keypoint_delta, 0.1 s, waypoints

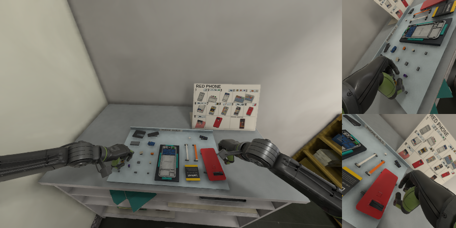R 242 488 301, 0 100 1, -7 -1 100, 5, tips 17 33 106, 18 61 108, 6 44 75, -10 40 66, -21 39 60. L -218 522 292, 1 100 1, -59 1 -81, 4, tips 17 -33 107, 18 -61 108, 7 -43 74, -10 -40 66, -21 -39 59. Base. Camera 559, 0 61 79, 100 0 0

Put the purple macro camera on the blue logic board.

R501500500500500496499500505t500500500i500500500m500500500l500500500 L501500500t500500500i500500500m500500500r500500500l500500500 B500500499
